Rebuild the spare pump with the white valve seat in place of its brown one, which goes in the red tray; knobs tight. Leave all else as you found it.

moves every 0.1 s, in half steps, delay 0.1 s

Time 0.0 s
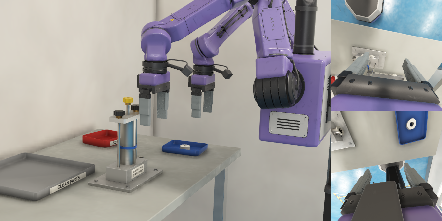C511 R530587697500600500541500591094e588490742 L492576616500600500459500409094e564484641

hold
R500496500 L500494500
R500482500e500482500 L500482500e500482500
R500464500e500464500 L500464500e500464500
R500446500e501450501 L500448500e500450500
R503440500e504446501 L501440499e504448498
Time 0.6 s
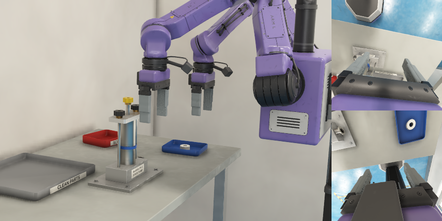C511 R530584697500600500541500591094e588488742 L492573616500600500459500409094e564482641

R500440500e504448501 L500440500e504448498
R500446500e503448500 L500446500e503450500
R500452500e500450500 L500452500e500450500
R500452500e499450499 L500452500e500450500
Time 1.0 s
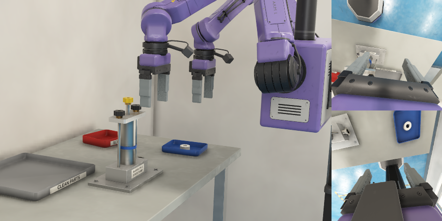C511 R530574697500600500541500591094e588478742 L492563616500600500459500409094e565473641

R500456500e497452500 L500456500e497450500
R500466500e493456499 L501466501e493454502
hold
L500494500
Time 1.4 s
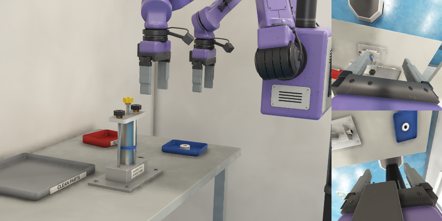C511 R530566697500600500541500591094e588470742 L492555616500600500459500409094e564464641

R500500500
hold
hold
hold
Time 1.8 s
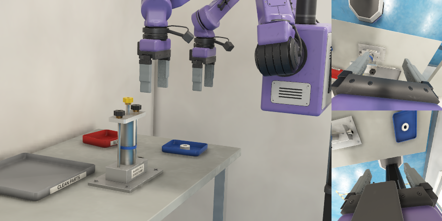C511 R530565697500600500541500591094e587468742 L492554616500600500459500409094e564462641

B500500502
B500500508
B500500517
B500500525
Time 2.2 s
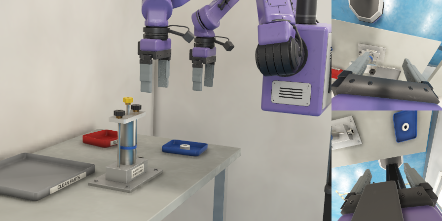C511 R530565696500600500541500591094e587468742 L493554615500600500460500408094e564462641

L501500496 B500500532
B500500539
B500500546
B500500552
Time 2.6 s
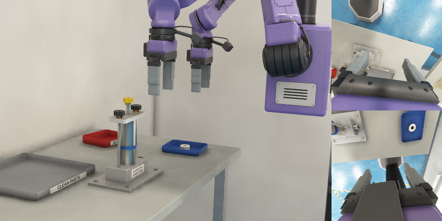C511 R528565690500600500534500594094e580468739 L497554606500600500467500406094e566462636

R500500497 B500500558
L501500499 B500500564
B500500569
B500500573
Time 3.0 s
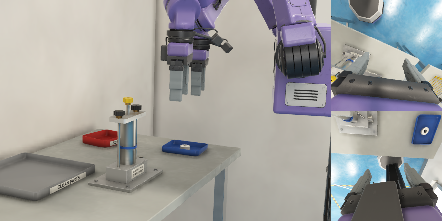C511 R525565673500600500515500599094e567468732 L510554585500600500485500401094e572462629

B500500576
B500500579
B500500581
B500500583
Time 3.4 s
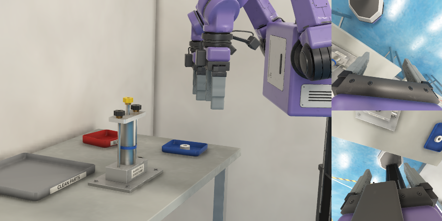C511 R525565652500600500493500600094e553468720 L531554564500600500508500400094e581462620

B500500584
B500500585
B500500584
B500500582
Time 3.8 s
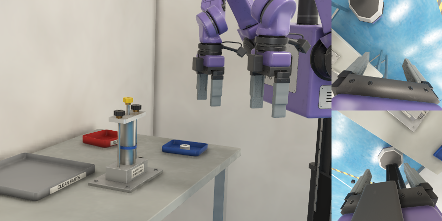C511 R531565631500600500468500595094e542468703 L558554546500600500532500405094e593462613

B500500580
B500500577
B500500573
B500500569
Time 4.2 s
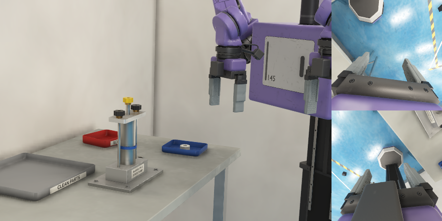C511 R542565612500600500446500584094e534468684 L589554536500600500554500416094e606462610

B500500565
B500500560
B500500553
B500500546
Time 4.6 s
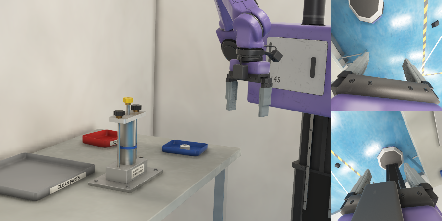C511 R553565598500600500431500572094e532468668 L615554534500600500570500428094e617462609

B500500540
B500500533
R499500501 B500500526
L497500500 B500500518
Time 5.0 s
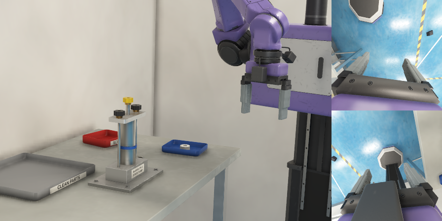C511 R562565591500600500422500563094e532468658 L631554535500600500578500438094e624462610

B500500510
R497498503 B502500503
L497498500 B511500500
R497500500 B526500500
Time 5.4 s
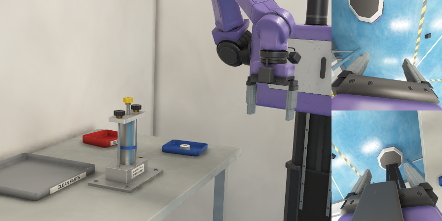C511 R565565590500600500420500560094e532468655 L635554535500600500580500440094e626462610

L494502495 B540500500
B551500500
B557500500
B559500500
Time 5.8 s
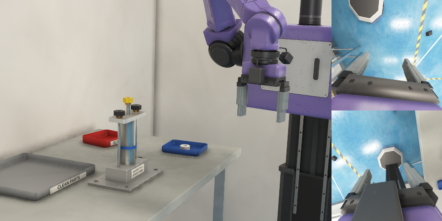C511 R555565578500600500420500560094e523468643 L626554523499600500580500440094e616462598

B556500500
B548500500
B537500500
B524500500
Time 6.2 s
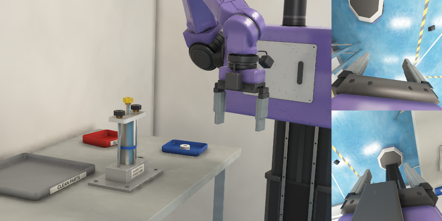C511 R540565558500600500420500560094e509468624 L611554503500600500580500440094e602462579

hold
B501500496
B499500489
B500500481
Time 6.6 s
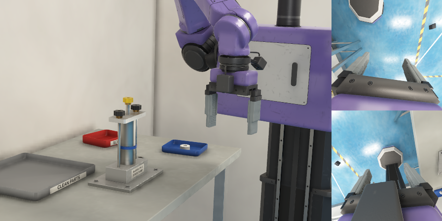C511 R537565553500600500420500560094e505468619 L607554498500600500580500440094e598462574

B500500473
B500500466
L496500499 B500500460
B500500454
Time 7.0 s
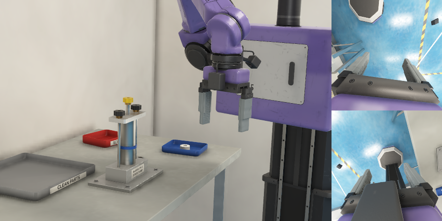C511 R531565557500600500425500566094e505468625 L597554497500600500575500434094e594462573

R502498504 B500500447
B500500441
R496500502 L496500499 B500500436
B500500432
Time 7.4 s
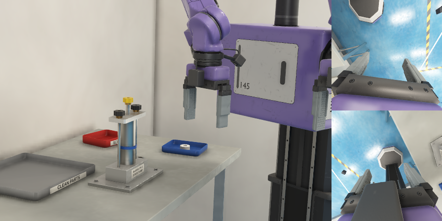C511 R523565565500600500434500575094e505468638 L580554498499600500566500425094e586462573

R499500501 B500500428
B500500424
B500500421
B500500419
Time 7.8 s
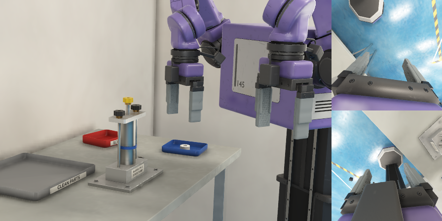C511 R511565580500600500451500587094e509468655 L553554501500600500549500413094e574462574

B500500417
B500500416
B500500415
B500500415
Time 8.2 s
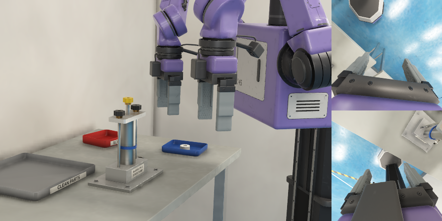C511 R500565603500600500477500597094e518468674 L519554516500600500523500403094e561462579

B500500416
B500500418
B500500421
B500500424
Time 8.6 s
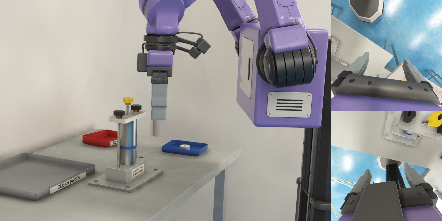C511 R497565625500600500502500600094e532468689 L493554536500600500498500400094e549462587

B500500427
B500500431
B500500436
B500500441
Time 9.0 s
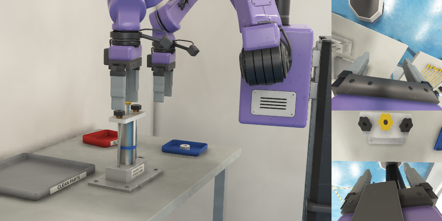C511 R499565645500600500524500597094e547468700 L475554559500600500476500403094e541462596

B500500447
L501500499 B500500453
B500500460
B500500466
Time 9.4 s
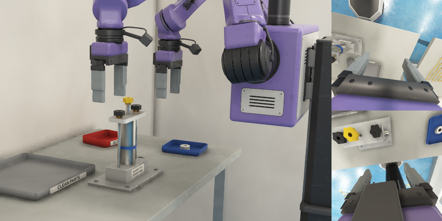C511 R503565659500600500540500592094e559468705 L466554578500600500461500408094e537462604

B500500473
R500500497 L500500497 B500500480
B500500488
hold
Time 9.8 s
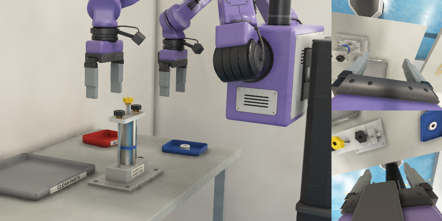C511 R506565666500600500547500588094e566468707 L462554588500600500453500412094e535462608

hold
L501500499
hold
hold
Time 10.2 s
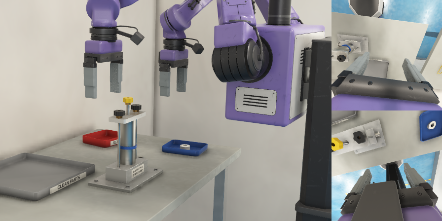C511 R506565666500600500548500588094e566468707 L462554589500600500452500412094e535462609

hold
R500512524502502504500 L491500516500526500500
R500524554505502510500 L481500534500554500500
R499542591509504514500 L466500556500588500500e478494477
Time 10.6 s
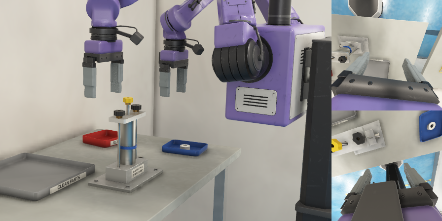C511 R506566668499600501549500587094e566468708 L461554590500600500445500416094e535462608

R499552618511506518500 L458500570500610500500e469496475
R499560633512508519500 L457500577500622500500e462496471
R499562639511508521500 L460500580500626500500e460498467
R499562639514506521500 L469498577501626501500e463498467
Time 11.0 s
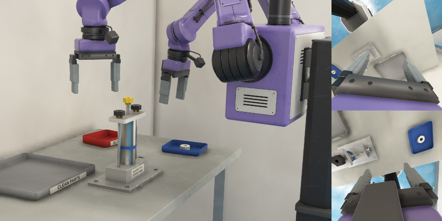C511 R505576689488599507552500586094e570468712 L454554602501600500405500468094e529461604

R500560637514506521500 L477500576501626501476
R500554629514506521500e490502493 L487500574501626501500
R500548613514506518500e481504485 L497502575501626501500
R500536586511504512500e478504480 L507500573500626500500
